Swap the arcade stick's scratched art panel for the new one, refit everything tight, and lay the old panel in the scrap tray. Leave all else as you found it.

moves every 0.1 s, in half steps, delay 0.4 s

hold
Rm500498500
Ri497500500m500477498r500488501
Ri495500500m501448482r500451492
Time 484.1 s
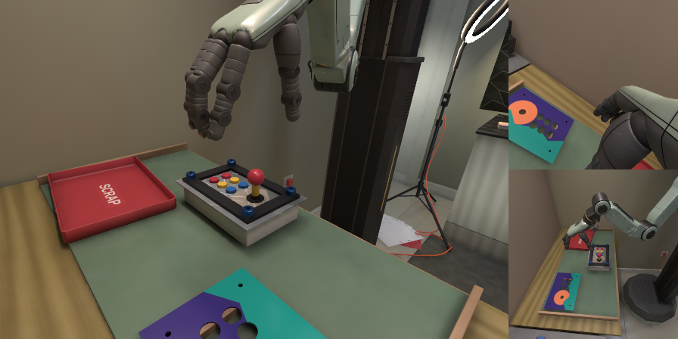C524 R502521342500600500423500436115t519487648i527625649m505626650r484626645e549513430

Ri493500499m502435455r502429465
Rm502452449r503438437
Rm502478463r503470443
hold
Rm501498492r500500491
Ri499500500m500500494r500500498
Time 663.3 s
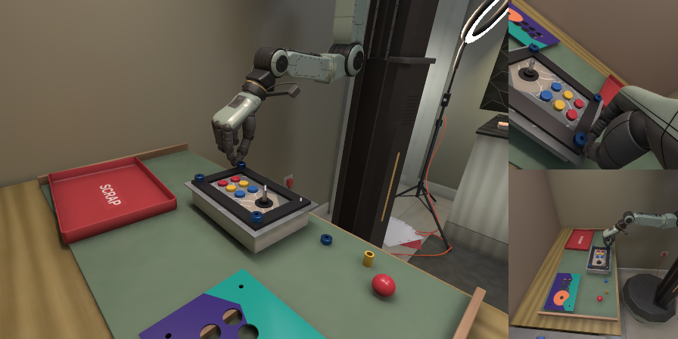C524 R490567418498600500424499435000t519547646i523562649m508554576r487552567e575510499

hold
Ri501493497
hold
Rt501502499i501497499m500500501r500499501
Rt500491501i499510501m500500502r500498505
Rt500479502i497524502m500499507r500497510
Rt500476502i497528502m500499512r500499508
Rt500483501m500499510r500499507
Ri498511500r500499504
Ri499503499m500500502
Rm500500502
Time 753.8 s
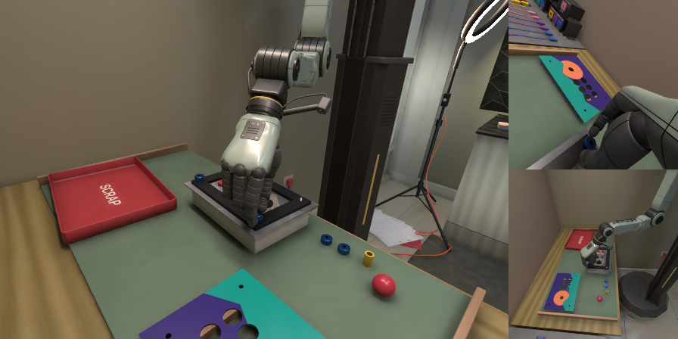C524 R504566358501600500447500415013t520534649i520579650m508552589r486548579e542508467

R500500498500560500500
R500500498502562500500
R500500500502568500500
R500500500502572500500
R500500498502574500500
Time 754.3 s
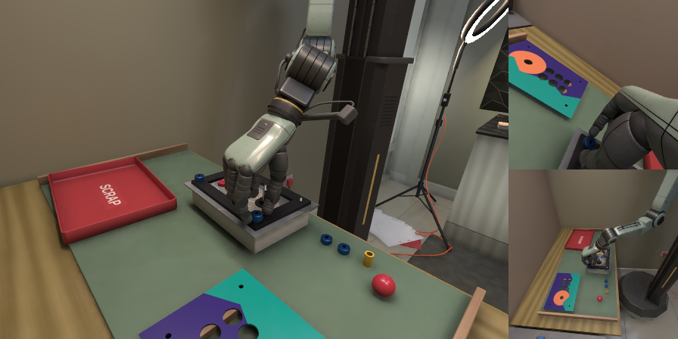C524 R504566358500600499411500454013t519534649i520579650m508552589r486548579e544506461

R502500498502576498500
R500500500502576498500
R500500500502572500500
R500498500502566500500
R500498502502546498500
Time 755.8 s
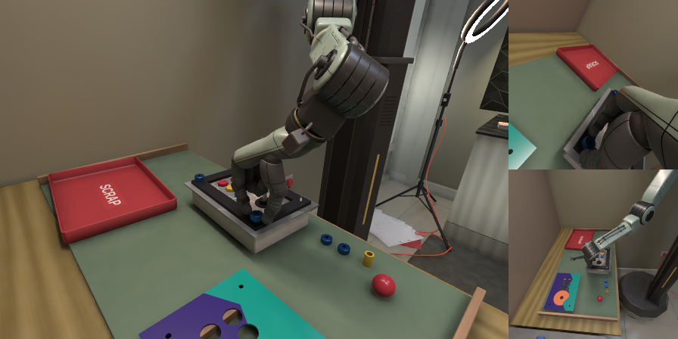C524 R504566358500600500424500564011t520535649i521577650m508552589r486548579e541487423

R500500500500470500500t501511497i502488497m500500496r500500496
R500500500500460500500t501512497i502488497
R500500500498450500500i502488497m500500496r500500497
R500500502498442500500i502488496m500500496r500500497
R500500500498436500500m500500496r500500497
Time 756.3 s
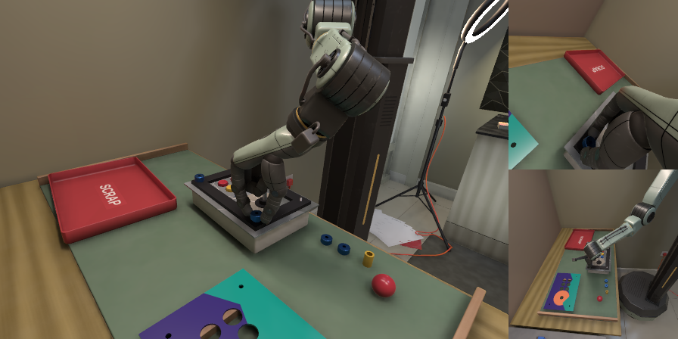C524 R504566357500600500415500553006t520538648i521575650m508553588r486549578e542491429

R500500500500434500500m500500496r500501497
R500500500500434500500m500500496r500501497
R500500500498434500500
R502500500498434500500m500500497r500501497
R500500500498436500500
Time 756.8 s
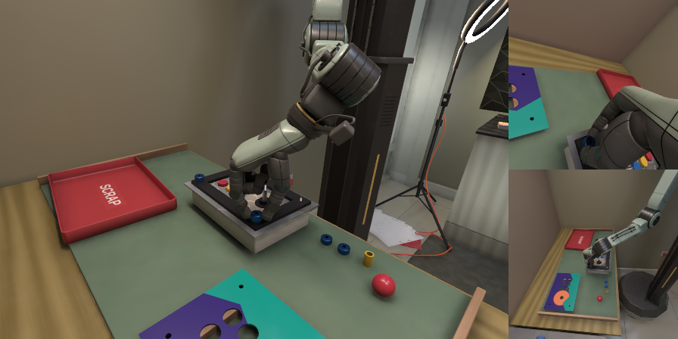C524 R504566358500600501400500495006t520539649i521574650m508553581r486549572e544502448

R500500500498440500500m500501497r500501498
R500500500498442500500
R500500500500444500500r500501499
R500500500500446500500
R500500500500448498500
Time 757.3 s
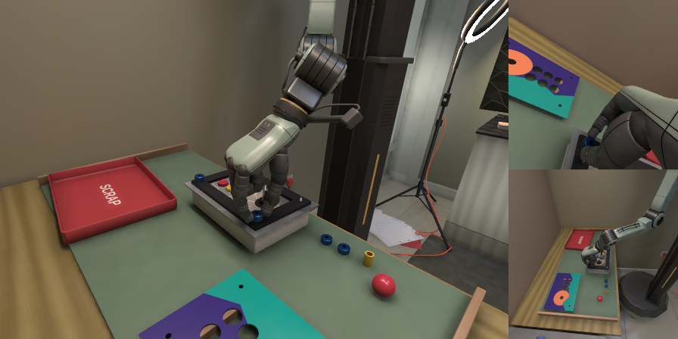C524 R504566357500600500422500438006t520539649i521574650m508553577r486550569e544507464

R500500500500448498500
R502500500498448500500
R502500500498448500500
R500500500500448500500
R500500500500446500500
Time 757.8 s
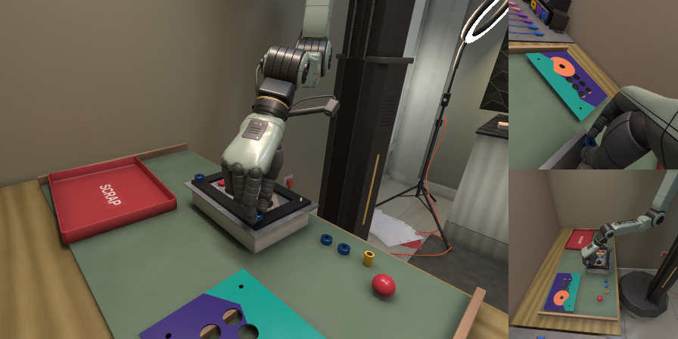C524 R503566358500600501458501409006t520539649i521574650m508554575r486551568e541508467

R502500500500444498500
R502500500502440498500
R500500500502436500500
R500500500500434500500
R500498500500434498500
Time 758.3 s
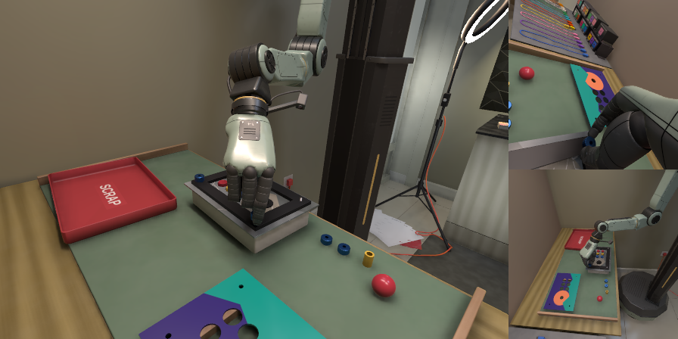C524 R503566358500600500508500400006t520539649i521574650m508554575r486551568e535506463

R502498500500434498500
R500500500500434500500t501513496i502489497
R500500500502434500500
R502498500502440500500
R502498500502450500500
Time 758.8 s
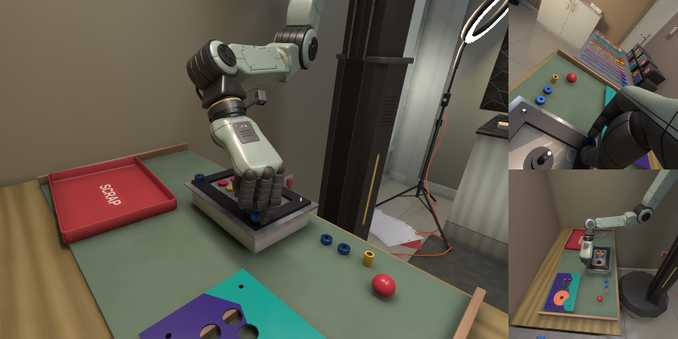C524 R504566358500600499570500428007t520538649i521573650m508554575r486551568e524499448

R502498500502466500500
R502498500500486500500
hold
hold
hold
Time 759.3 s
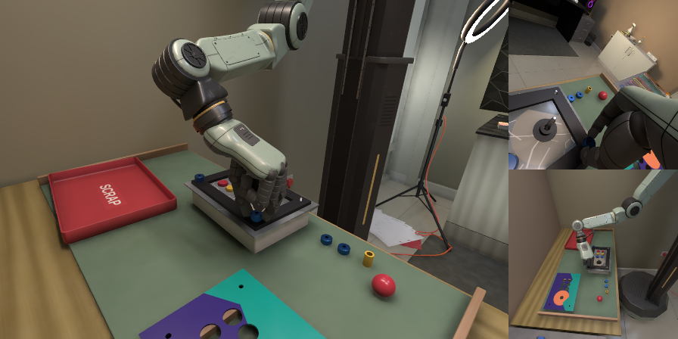C524 R503566357500600500595500469006t520538648i521574650m508554575r486551568e515487433

R502500500t501507498i501494498
R502500500500506502500t500501500i500499500
R502500500500514502500t500499500i500501500
R502500502500524500500
R500500500500542500500t500500499i500501500
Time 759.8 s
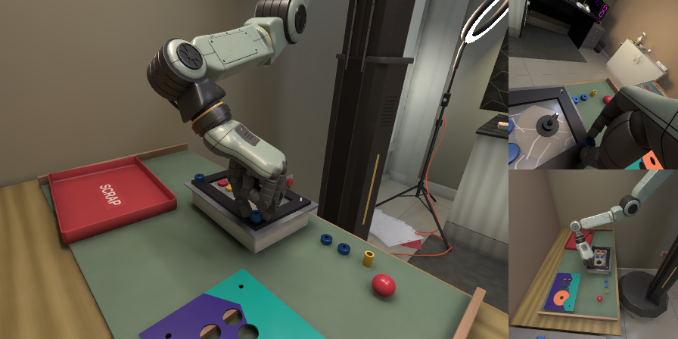C524 R503566357500600500596499472007t520538649i521573650m508554575r486551568e515486432

R500502500500558500500t501500500i500502500
R500500502500570500500t501498500i500503500
R500500502500576500500
R500500502500574500500
R500500500498570502500i499501500m500499506r500498505
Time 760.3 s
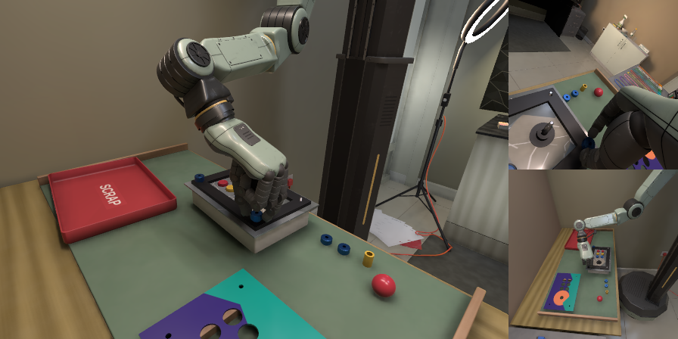C524 R504566357500600500583500444011t520535649i521575650m508554575r486551568e520495442

R498500500498566502500t499500500m500498509r500499506
R500502500500562502500i499501500m500498509r500499506
R500500500500560502500m499500505r500499507
R500500500498556502500m499502504
R500500500498552500500m500500503r500499505
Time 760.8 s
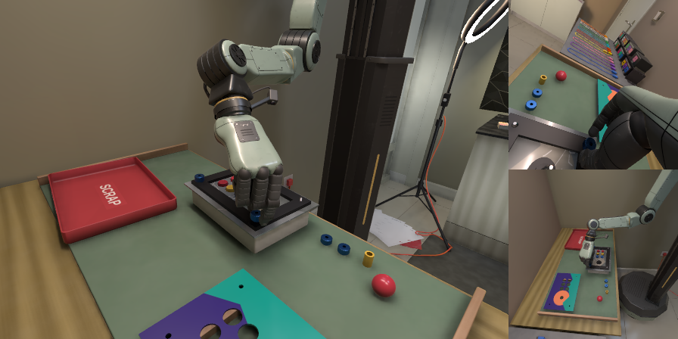C524 R504566358501600501522501403013t520533649i521578650m509552582r486550572e533505459

R500500500500552500500m500500503
R500500500500552502500m500500502
R500500500500552502500m500500502
R500500500500552502500
R500500500500552502500m500500501
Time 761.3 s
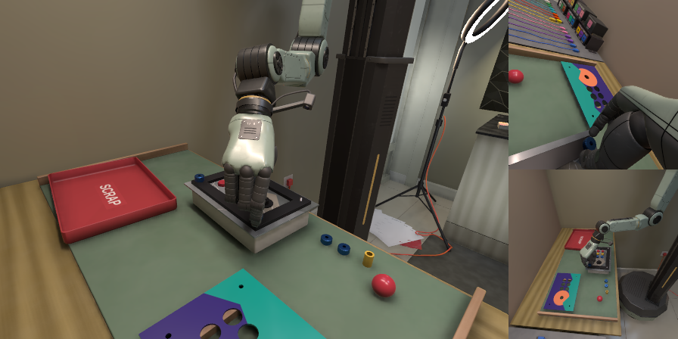C524 R504566357501600500470501405013t520533649i520579650m508552588r486548580e540507467

R500500500500552500500
R500500500500554500500
R502500500500558500500
R502500498500560500500
R500500498502562500500
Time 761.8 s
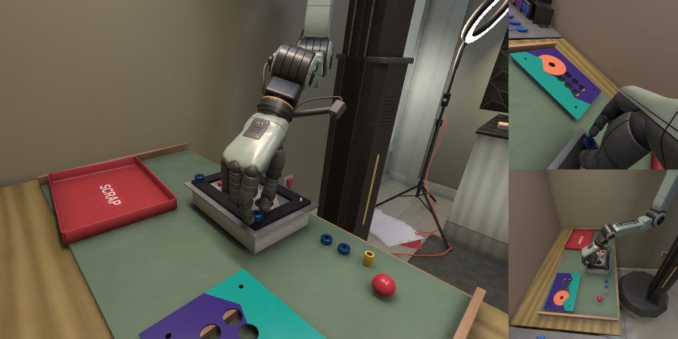C524 R503566358500600500428500431013t519533649i520579650m508552589r486549580e543508466

R500500500502566500500
R500500500502570500500
R500500498502574500500
R502500498502578500500
R500500500502580498500
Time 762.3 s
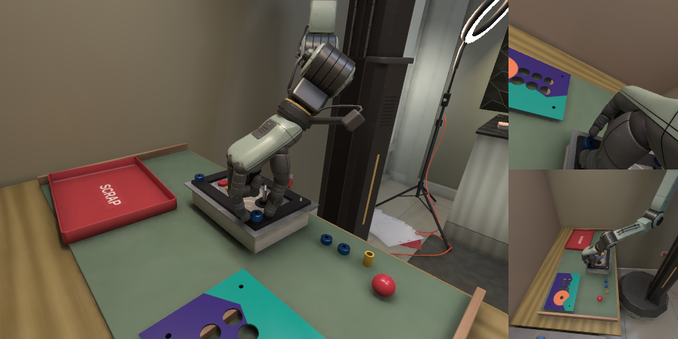C524 R504566358500600499401500485013t519533649i520579650m508552589r486549580e544504454

R500500500502576498500
R500498500502566498500
R500498502502542498500
R500498502502516498500
hold
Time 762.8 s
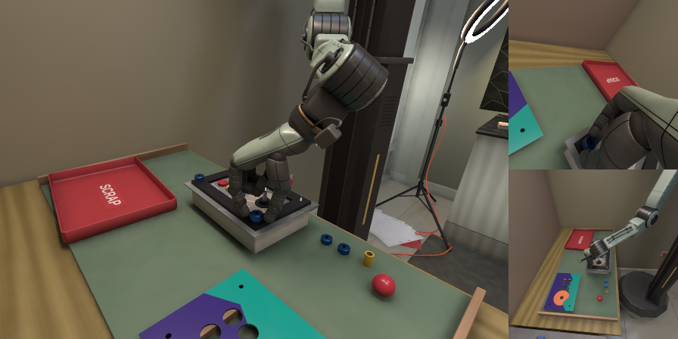C524 R504566357499600499413500549013t519533649i520579650m508552589r486549580e542492430

hold
Rt500502500
R500502500500498500500t500505500i500496500
R500502500500496500500t500506500
R500500500500496500500t500505500i501496500
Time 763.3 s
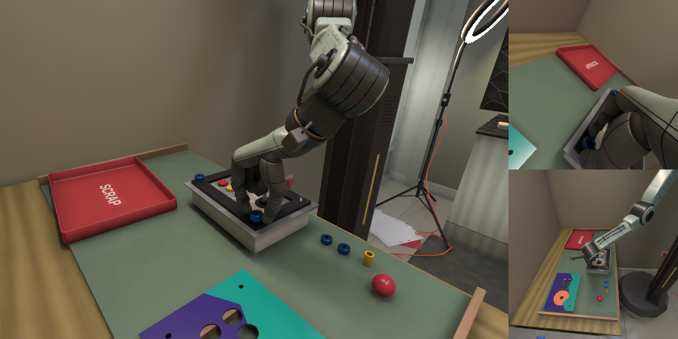C524 R504566358500600500424500565013t519533649i520579650m508552589r486549580e541487423

R500498500500492500500t500502500i501495500
R500500500500486500500t500504499i500496499r500500499
R500500500500478500500t501509497i501492497m500500497r500500497
R500500500500470500500t501513496i502488496m500500496r500500496
R500500500498460500500
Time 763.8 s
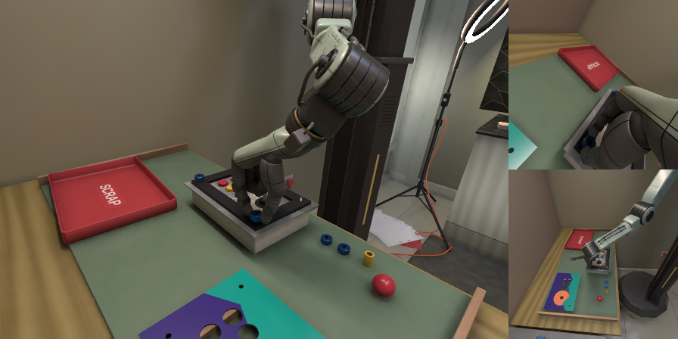C524 R504566358500600500420500560007t520538649i521575651m508552589r486549580e541488425

R500498500498450500500i502488497m500500496r500500497
R500498500500442500500m500500496r500500497
R500500500500436500500m500500496r500500497
R500500500498434500500m500500496r500501497
R500500500498434500500m500500496r500501497
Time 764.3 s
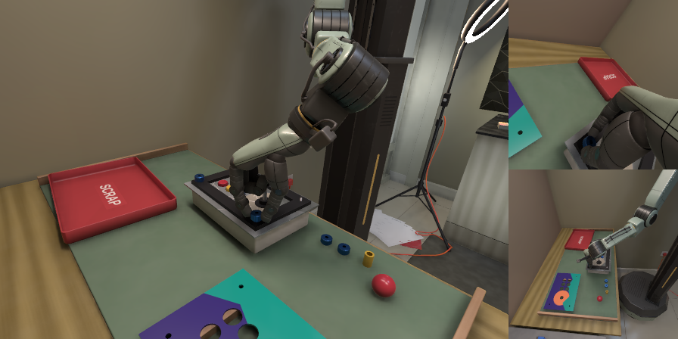C524 R504566357500600500404500527005t520539649i521575650m508552584r487549575e543496436

R500500500498434500500
R500500500498436500500m500500497r500501497
R500500500498438500500
R500500500498438500500t502512496m500501498r500501498
R500500500500442500500
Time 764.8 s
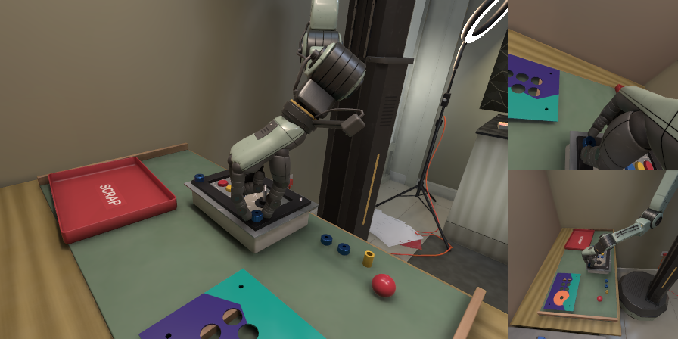C524 R504566358500600501405500470005t519539649i521575650m508553579r486550571e544505456

R500500500500444500500m500501499r500501499
R500500500498446500500
R500500500498448498500
R500500500500448498500
R502498500500448500500
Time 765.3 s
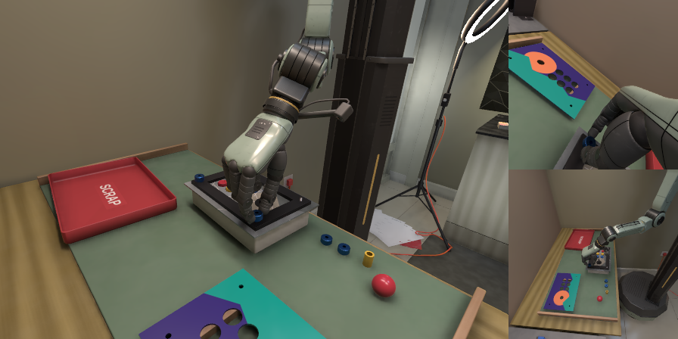C524 R504566358500600500441500419006t519539648i521574650m508554576r486551568e543508466

R502500500500448500500
R502500500500448500500
R502498500500446500500
R500498500500442498500
R500500500502440498500
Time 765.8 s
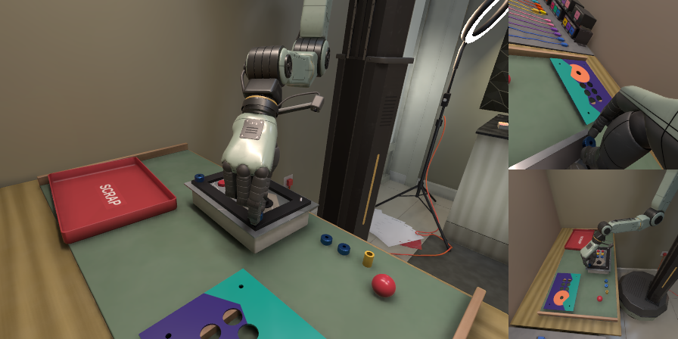C524 R503566358500600500482500402006t519539648i521574650m508554576r486551568e540507467

R502500500502438500500
R502498500500434500500
R500498500500434498500
R502500500502434498500
R502500500502434500500
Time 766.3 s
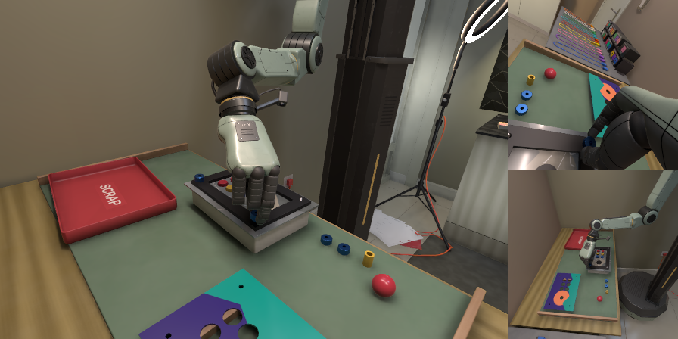C524 R504566358499600500543500410006t519539648i521574650m508554576r486551568e531504458

R500498500500434500500
R502498500500438500500
R502498500502450500500
R502498500502468500500
R502498500500486500500
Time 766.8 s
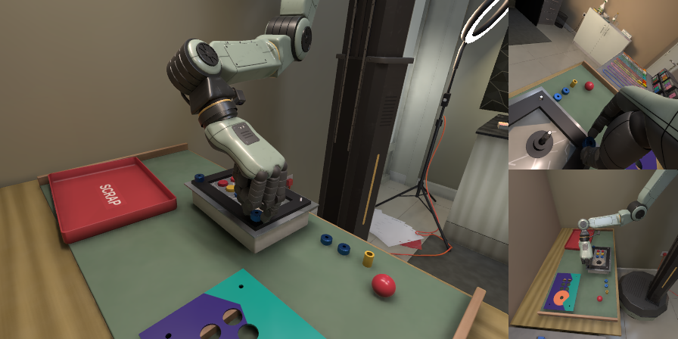C524 R503566357500600499586500448006t520538648i521574650m508554576r486551568e519494441

hold
hold
hold
R502500500502502502500t501508498i500495498
R502500500502506502500t500501500i500499500
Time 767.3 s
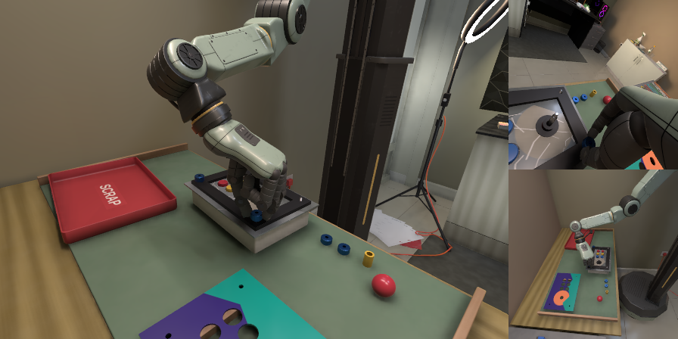C524 R504566357501600500596499473007t520538648i521573650m508554576r486551568e515486432

R500500500500514500500t500499500i500501500
R500500502500524500500
R500500502500542500500t500499500i500501500
R500500500500560502500i500501500
R500500502500570502500t501498500i500503500
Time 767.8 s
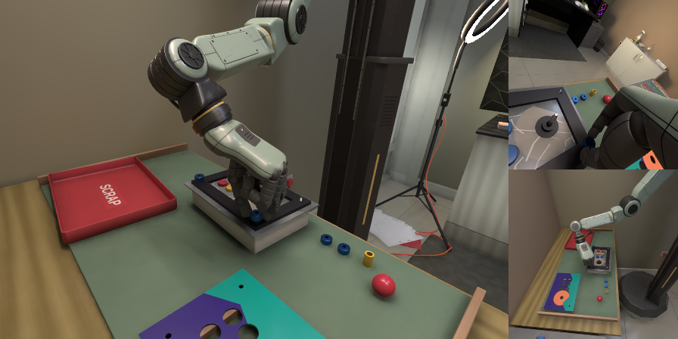C524 R504566357500600500594500466009t520536649i521574650m508554576r486551568e516488433

R500500502498574500500
R500500502498576500500m500500501r500500501
R500502500498570502500t500499500m500499506r500498505
R500502500498566502500t499500500i499501500m500500507r500499506
R500500500500564500500m500499504r500499506
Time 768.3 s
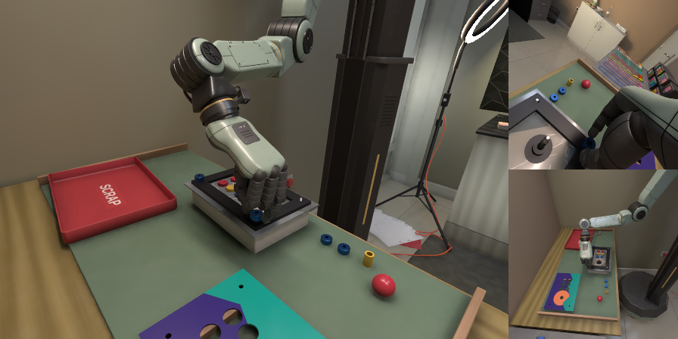C524 R504566357500600501563500423012t520534649i521577650m508554576r486551568e525500450

R500500500500560500500t499500500m500498505r500499506
R500500500498556502500m500498505r500499505
R500500500498552502500r500499504
R500500500500552502500
R500500500500552502500m499501502
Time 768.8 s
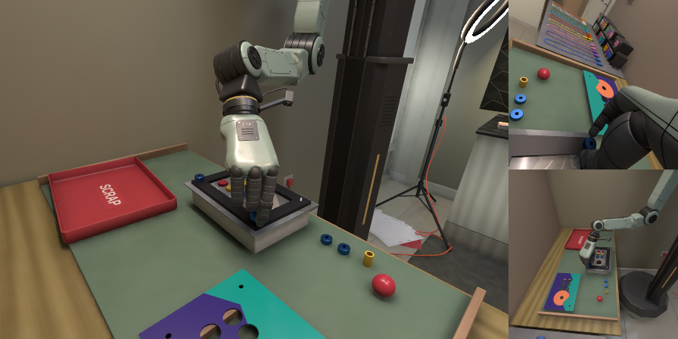C524 R504566357501600501506501400013t520534649i520578650m508552583r486550575e536506463

R500500500500552502500r500500501
R500500500500552500500m500501502
R500500500500552500500m500501502
R500500500500552502500
R500500498500554502500
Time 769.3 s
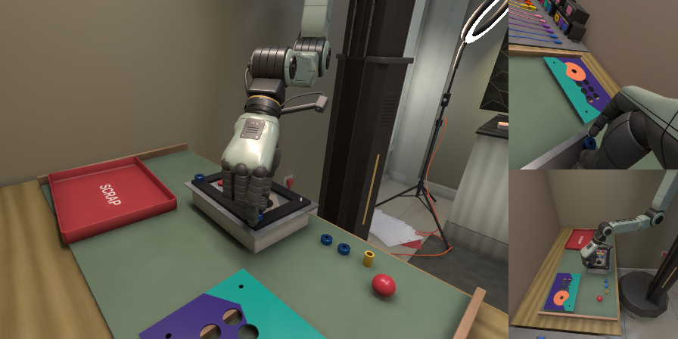C524 R504566358500600500456500410013t519534649i520579650m508551588r487549579e542508468

R500500498500558500500
R500500500502560500500
R500500500502562500500
R502500498500566500500
R502500498502570500500
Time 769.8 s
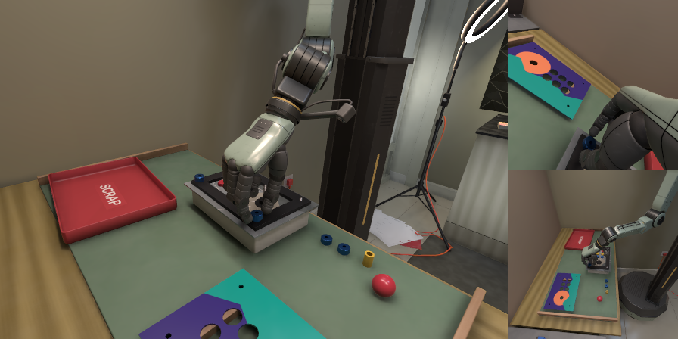C524 R504566357500600499417500444013t519534649i520579650m508552590r487549580e544507463

R500500500502574500500
R500500500502578500500
R500500500502580498500
R500498498502576498500
R500498500502566498500
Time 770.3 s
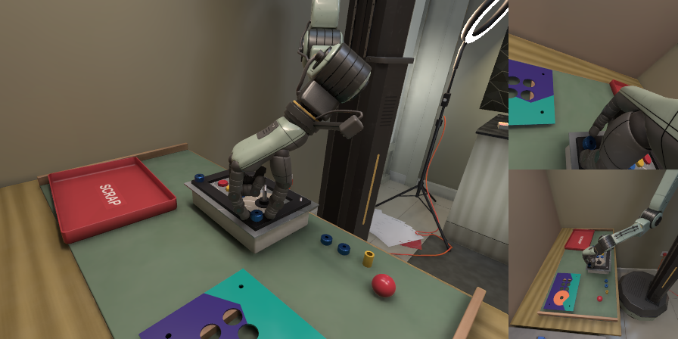C524 R504566358500600499401500514013t519534649i520579650m508552590r487549580e544501445

R500498502502542498500
hold
hold
R500500502500500500500
R500500500
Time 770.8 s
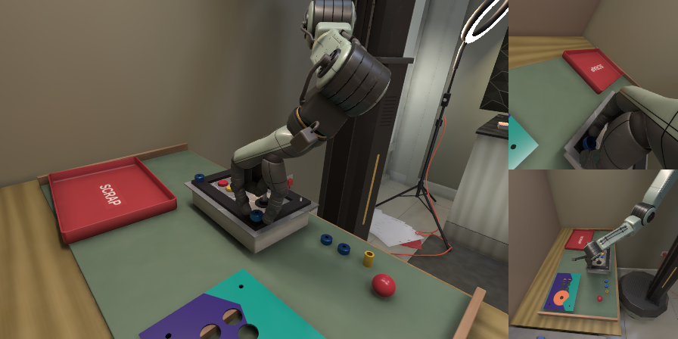C524 R504566357500600500423500564013t519534649i520579650m508552590r487549580e541487424

Rt500501500
Rt500505500i500496500
hold
R500500500500498500500t500505500i501496500
R500500500500496500500t500501500i500499500
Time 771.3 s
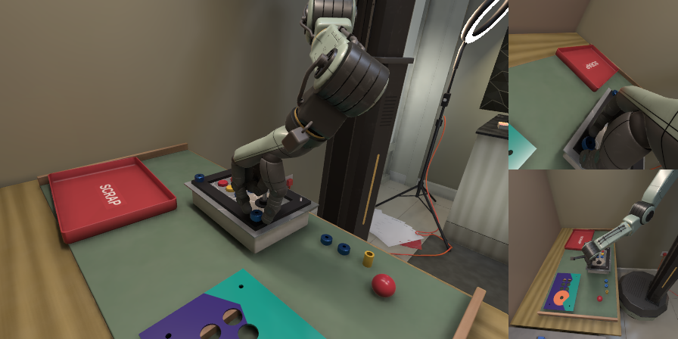C524 R504566357500600500424500565013t519534649i520579650m508552590r487549580e541487424

R500500500500492500500t501504499i501495499m500500499r500500499
R500500500500488500500t501509497i501491497m500500496r500500496
R500500500500480500500t501513496i502487496
R500500500500472500500m500500496r500500496
R500498500500462500500m500500496r500500497
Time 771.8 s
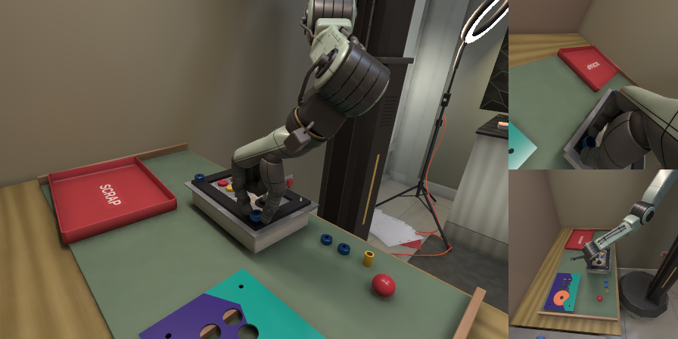C524 R504566357500600500421500561007t520538649i521576650m508552589r487549579e541488425

R500498502500452500500m500500496r500500497
R500500502498442500500t500508498i501491498m500500496r500500497
R500500500498436500500t500507498i501493498m500500496r500501497
R500498500498434500500t500508498i501492498m500500496r500501497
R500500500500434500500t500509497i502490497m500500496r500501497
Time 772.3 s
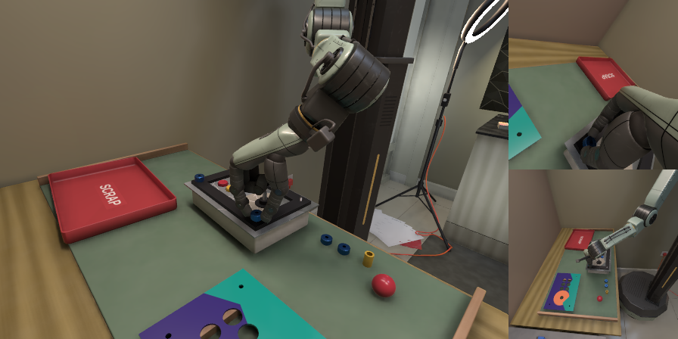C524 R504566357500600501404500529006t520539648i521575650m508553583r487549573e543495435

R500500500500434500500t500511497i502489497r500501497
R500500500498434500500t500512497i502488497m500501498
R500500500498436500500m500501498r500501498
R500500502498440500500r500501499
R500500502498442500500
